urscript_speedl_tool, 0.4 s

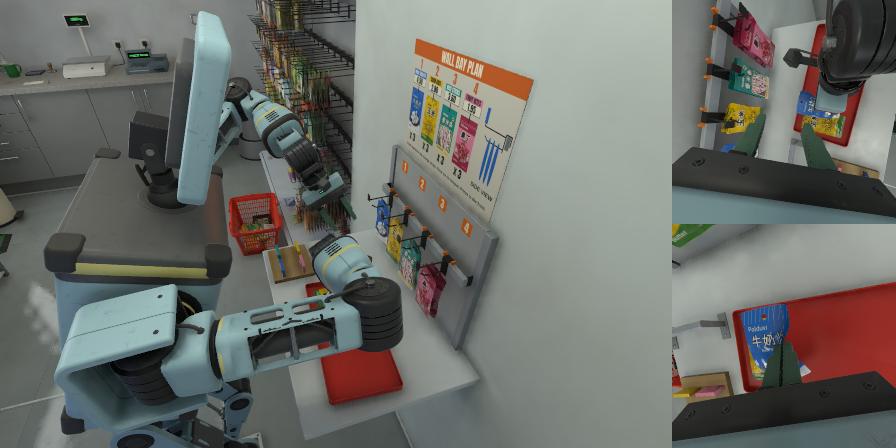R 30 770 718, 26 93 26, 31 18 -93, 1. L 18 571 787, 52 83 -20, -85 49 -19, 50. Base. Camera 1674, 0 59 80, 100 0 0

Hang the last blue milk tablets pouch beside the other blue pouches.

speedl(in_tool([0.051, -0.025, -0.101, 0.52, 1.14, -0.40]), a=5) # right
rq_move(255) # right
speedl(in_tool([0.000, 0.000, 0.000, 0.00, 0.00, 0.00]), a=5) # left
rq_move(140) # left
set_base([0.000, 0.000, 0.000])
